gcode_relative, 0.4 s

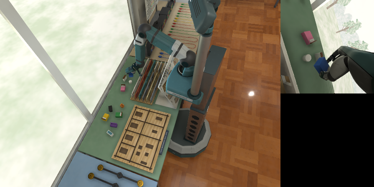R 589 1 882, 21 -36 -91, 87 50 0, 21, tips 15 23 124, 15 72 125, 6 45 63. Base. Camera -209 873 2203, 37 -44 -82, -86 -50 -12

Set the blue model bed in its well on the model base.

G91 G1 X-50.7 Y102.8 Z30.7 A0.4 B0.2 C12.2 S5.0
